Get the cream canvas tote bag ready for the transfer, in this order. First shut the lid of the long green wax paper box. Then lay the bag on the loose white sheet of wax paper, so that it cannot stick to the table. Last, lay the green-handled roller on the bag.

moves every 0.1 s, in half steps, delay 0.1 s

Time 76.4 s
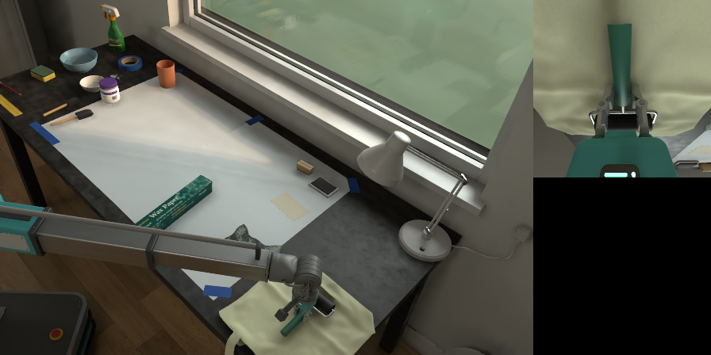C542 R534792432500600500426500567021e510743435

R500508500
R500508500
R500498500
R500496500
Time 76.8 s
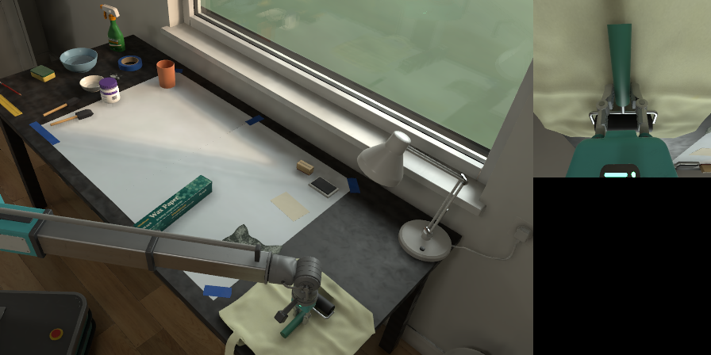C542 R534793432500600500426500567021e510744435

hold
hold
hold
R500500500500500500538
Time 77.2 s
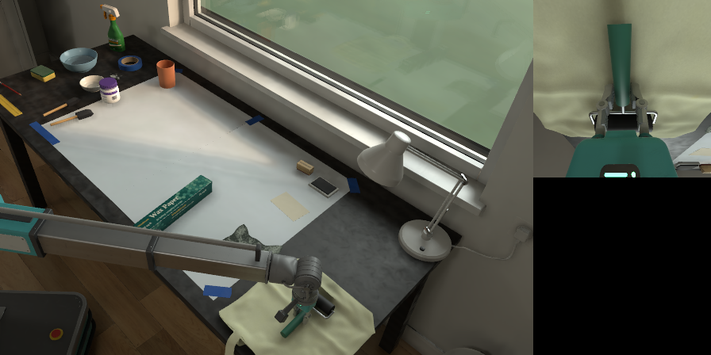C542 R535793432500600500426500567021e510744435

hold
hold
hold
hold
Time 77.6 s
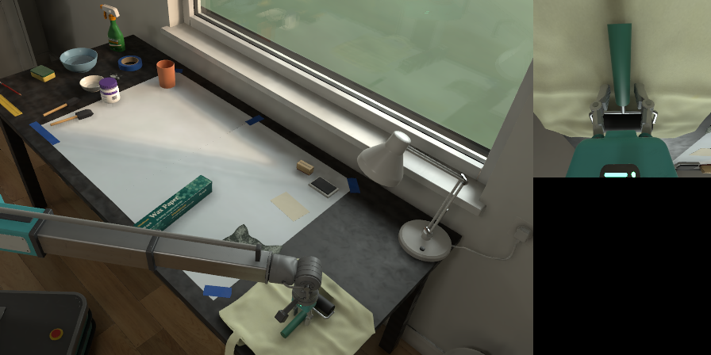C542 R535793432500600500426500567042e510744435

hold
hold
hold
hold
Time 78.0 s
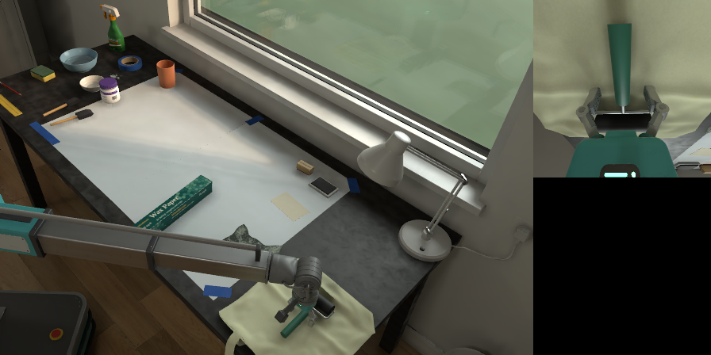C542 R535793432500600500426500567059e510744435

hold
R500496500
R500486500e500488500
R500472500e500474500
R498458500e500462500
R498448500e500456500
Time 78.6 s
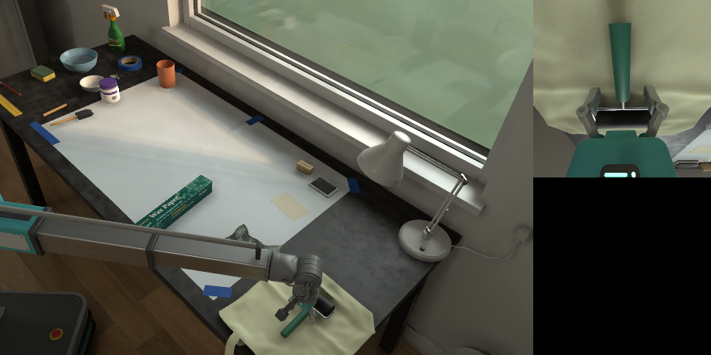C542 R535789432500600500426500567059e510739435

R500442500e500456500
R500442500e500456500
R500444500e500456500
R500442500e500456500
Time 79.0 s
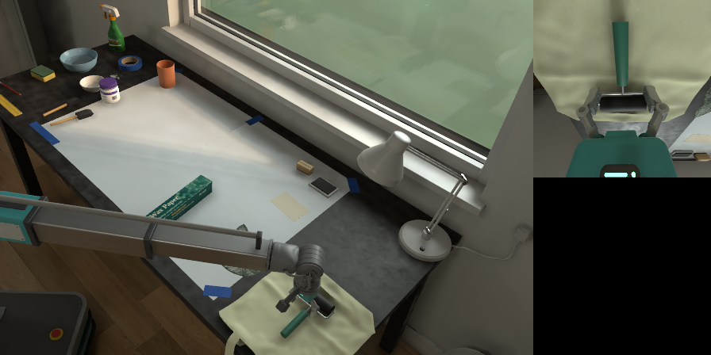C542 R534779432500600500426500567059e510728435

R500444500e500456500
R500444500e500456500
R500450500e500456500
R500462500e500464500
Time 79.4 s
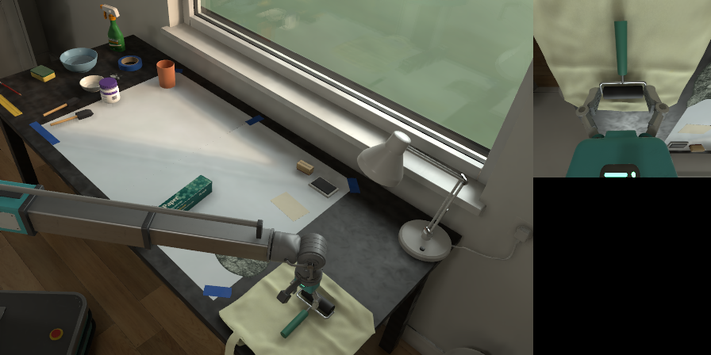C542 R535769432500600500426500567059e510718435

hold
hold
hold
hold
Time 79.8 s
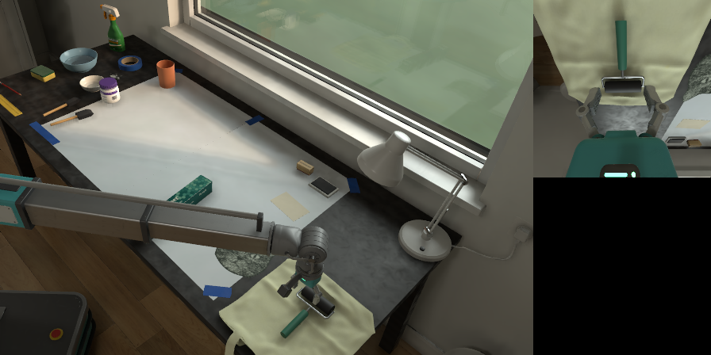C542 R535765432500600500426500567059e510716435

hold
hold
hold
hold
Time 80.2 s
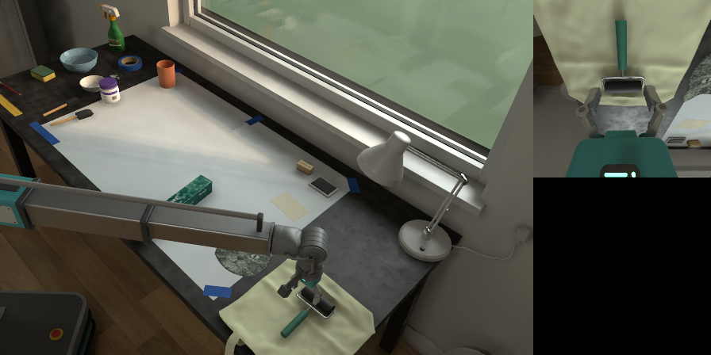C542 R535765432500600500426500567059e510716435

hold
hold
hold
hold
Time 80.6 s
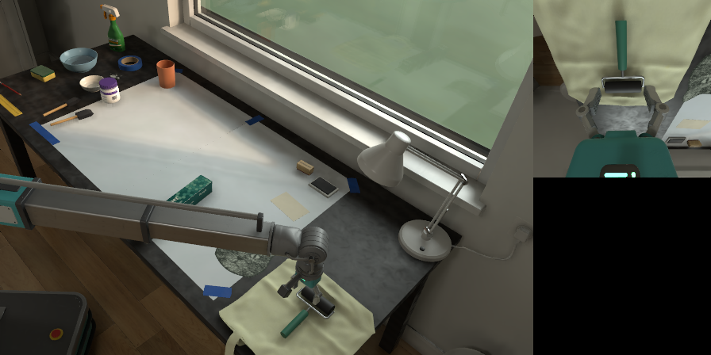C542 R535765432500600500426500567059e510716435

done
